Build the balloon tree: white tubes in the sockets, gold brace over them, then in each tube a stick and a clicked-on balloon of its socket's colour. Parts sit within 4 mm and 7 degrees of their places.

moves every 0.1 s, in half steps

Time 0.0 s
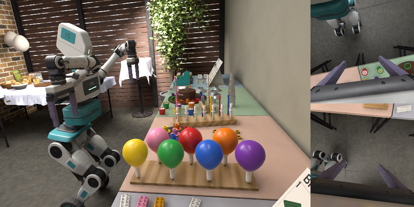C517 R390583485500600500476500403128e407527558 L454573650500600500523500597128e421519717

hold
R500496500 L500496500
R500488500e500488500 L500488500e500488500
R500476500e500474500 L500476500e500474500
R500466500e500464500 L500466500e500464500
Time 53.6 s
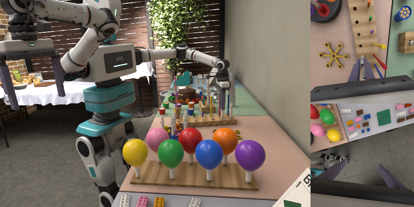C517 R413538405500600500444500417128e453482467 L594610570500600500501500600015e540524618

L496454499
L483462494
L464474488
L437478481500498500500
L414480473
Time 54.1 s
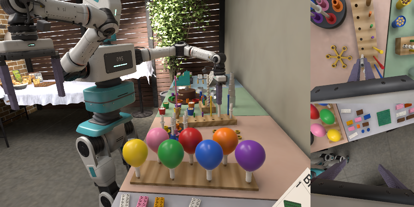C517 R413538405500600500444500417128e453482467 L588602568500600500501500600015e538520624

L401482469499498502500e488484530
L399484468499498502500e491486522
L399486468499498502500e493488515
L399488468
L397490468501498503500
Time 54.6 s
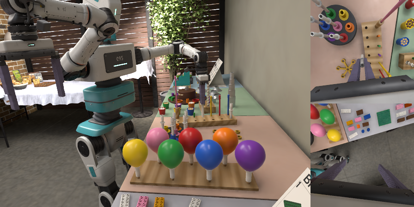C517 R413538405500600500444500417128e454482467 L559597559501600500499500600015e535517629

L397490468
L399492466499498502500
L399492466499498502500
L403496470499498502500e510490470
L410500472499498502500e511488461
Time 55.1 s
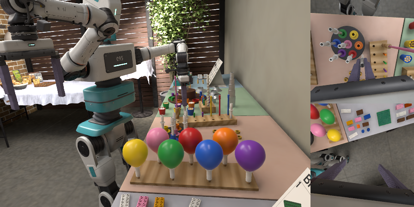C517 R413538405500600500444500417128e454482467 L531595550501600500497500600015e537515624

L434504478e509492467
L456510485
L479516493
L492518497
L500514500
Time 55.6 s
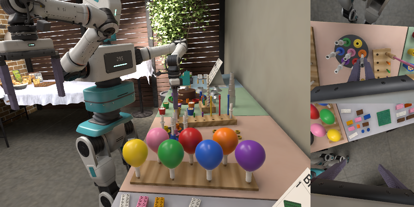C517 R413538405500600500444500417128e453482467 L521598547500600500497500600015e539514618

L502510501
hold
hold
hold
L502500501
L502504501
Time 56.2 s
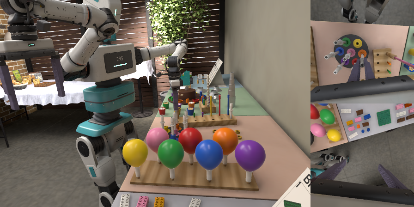C517 R413538405500600500444500417128e453482467 L521599547500600500497500600015e539515618

L501512503
L499520502
L500524500
L500526500
L500528500
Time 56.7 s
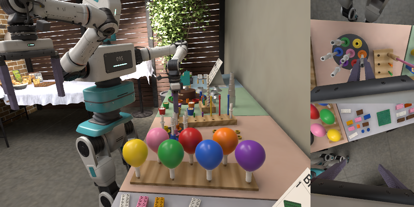C517 R412538405500600500444500417128e453482467 L521604547500600500497500600015e539517618

L500530500
L499530502501500503500
L501526504
L499512502
L500500500500500500500
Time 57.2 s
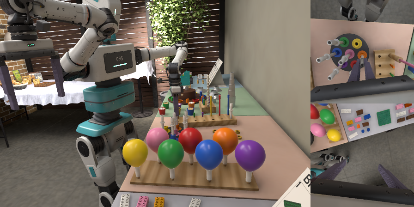C517 R412538405500600500444500417128e453482467 L521608547499600500497500600015e540519617

L500498500
hold
hold
L500498500500500500525
hold
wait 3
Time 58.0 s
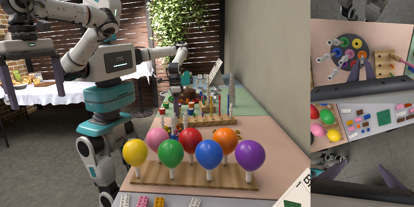C517 R413538405500600500444500417128e453482467 L521608547499600500497500600029e540519617

hold
hold
hold
L520498503
L542496506
L570492513
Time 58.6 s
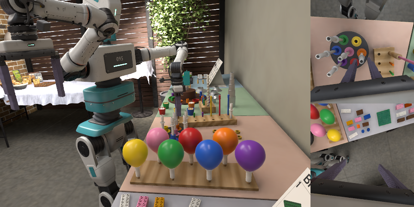C517 R413538405500600500444500417128e453482467 L524607548499600500497500600040e539519619

L590486520e491490528
L602482523501502498500
L603482526
L602482528500502500500
L602480528
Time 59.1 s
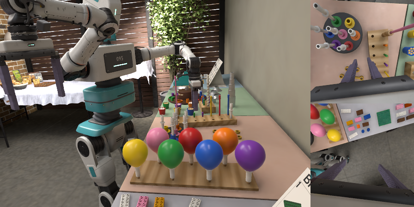C517 R413538405500600500444500417128e453482467 L549603553499600500498500600040e537518626

L602480528501502498500
L602482528
L602484528501502498500
L602484528e509496473
L604486528501502498500e509494467
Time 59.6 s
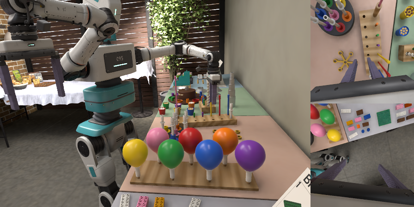C517 R413538405500600500444500417128e453482467 L580598562499600500499500600040e538518622

L604488530
L600496529501502498500
L594504527
L571518520
L544528513
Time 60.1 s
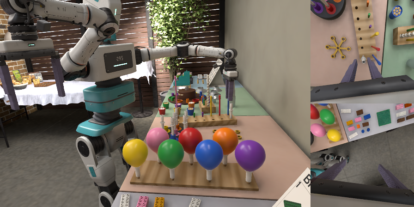C517 R413538405500600500444500417128e454482467 L603597569499600500500500600040e542521607

L522528505
L508522501
L503516499
L500510500
hold
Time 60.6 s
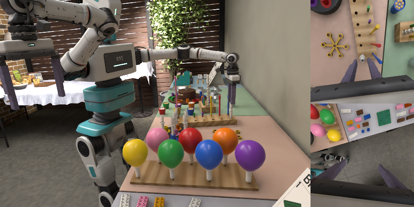C517 R413538405500600500444500417128e454482467 L608603570500600500501500600040e542524604

hold
hold
L500516500500502500500
L500534500
L500546500
